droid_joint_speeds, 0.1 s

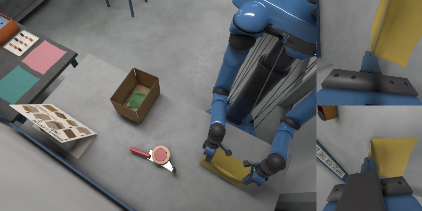R joints -15 6 113 3 -93 107, 529 -86 105, 42 16 -89, -91 6 -41, 3. L joints -8 5 114 5 -92 103, 533 129 103, 43 -15 -89, -90 -8 -42, 3. Torso joints 696. Base. Camera 820 -169 1239, -34 -26 -90, -52 85 -5

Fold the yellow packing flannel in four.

[-0.15, -0.46, 0.21, -0.19, 0.59, 0.14, 0.94, -0.06, -0.47, 0.20, -0.09, 0.61, 0.02, 0.95, 0.000, 0.000, 0.000, 0.00]
